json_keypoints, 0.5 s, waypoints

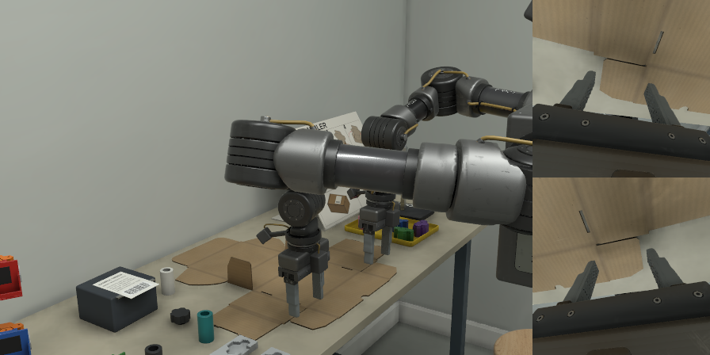R 487 -124 39, 1 6 -100, -3 -100 -6, 72. L 494 172 40, 0 -6 -100, -3 -100 6, 73. Base. Camera -123 1111 607, 58 -77 -27, -80 -60 -3
{"right": {"points": [486.2, -130.8, 159.3, 488.4, -78.2, 42.1, 485.6, -169.6, 36.9]}, "left": {"points": [493.7, 178.9, 160.0, 492.3, 126.1, 42.7, 495.4, 218.5, 37.6]}, "base": [0.0, 0.0, 0.000]}

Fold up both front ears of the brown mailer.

{"right": {"points": [484.0, -130.5, 155.3, 485.5, -77.8, 38.2, 482.8, -169.2, 32.8]}, "left": {"points": [491.4, 179.3, 158.0, 489.5, 126.5, 40.7, 492.6, 218.9, 35.6]}, "base": [-0.3, 0.0, 0.000]}
